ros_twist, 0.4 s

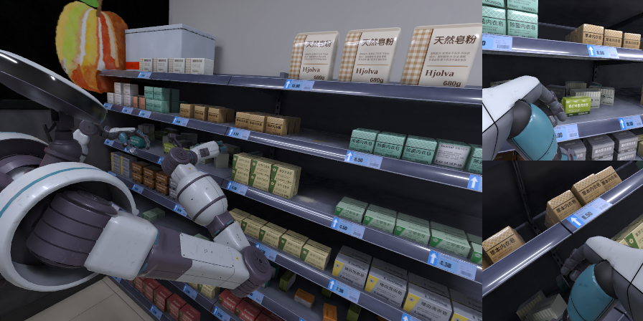R 717 35 1246, 77 60 -23, 64 -70 30, 87, tips 22 5 154, 30 112 155, 6 112 154. L 619 407 1182, 32 -65 -70, -91 -1 -41, 51, tips 22 -23 153, 30 -93 155, 6 -94 154. Base. Camera -99 -693 1501, 80 54 -26, 58 -81 10

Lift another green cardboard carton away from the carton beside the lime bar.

right_twist: {linear: {x: 0.161, y: 0.082, z: -0.028}, angular: {x: -0.21, y: -0.05, z: 0.08}}
right_gripper: {position: 0.087}
right_thumb: {thumb_x: 0.000, thumb_y: 0.000, thumb_z: 0.000}
right_index: {index_x: 0.000, index_y: 0.000, index_z: 0.000}
right_middle: {middle_x: 0.000, middle_y: 0.000, middle_z: 0.000}
left_twist: {linear: {x: 0.000, y: 0.000, z: 0.000}, angular: {x: 0.00, y: 0.00, z: 0.00}}
left_gripper: {position: 0.050}
left_thumb: {thumb_x: 0.000, thumb_y: 0.000, thumb_z: 0.000}
left_index: {index_x: 0.000, index_y: 0.000, index_z: 0.000}
left_middle: {middle_x: 0.000, middle_y: 0.000, middle_z: 0.000}
cmd_vel: {linear: {x: 0.000, y: 0.000}, angular: {z: 0.000}}
